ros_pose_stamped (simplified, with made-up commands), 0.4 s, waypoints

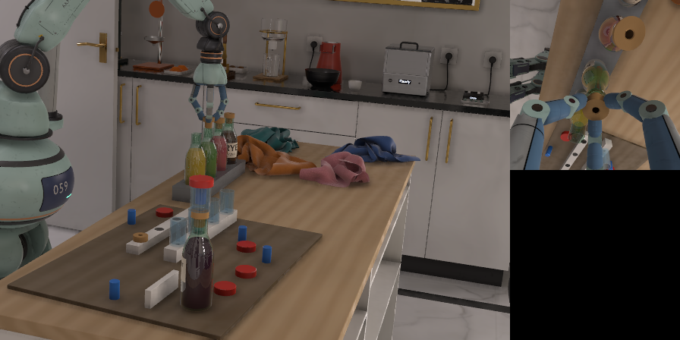R 367 327 209, 0 -1 -100, 99 -13 1, 24, tips 0 -19 146, 17 10 145, -18 10 146. Base. Camera 1070 -1643 604, -26 93 -25, 96 29 6
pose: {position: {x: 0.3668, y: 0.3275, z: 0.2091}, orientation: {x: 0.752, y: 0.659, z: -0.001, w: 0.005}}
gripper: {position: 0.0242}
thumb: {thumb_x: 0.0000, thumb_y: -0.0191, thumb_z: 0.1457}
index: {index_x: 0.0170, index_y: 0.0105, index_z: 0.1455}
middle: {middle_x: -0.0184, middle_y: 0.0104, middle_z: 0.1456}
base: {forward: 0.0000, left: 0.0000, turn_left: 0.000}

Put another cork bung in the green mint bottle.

pose: {position: {x: 0.3670, y: 0.3277, z: 0.1945}, orientation: {x: 0.752, y: 0.659, z: -0.001, w: 0.005}}
gripper: {position: 0.0097}
thumb: {thumb_x: 0.0000, thumb_y: -0.0041, thumb_z: 0.1385}
index: {index_x: -0.0031, index_y: 0.0004, index_z: 0.1345}
middle: {middle_x: 0.0026, middle_y: -0.0026, middle_z: 0.1326}
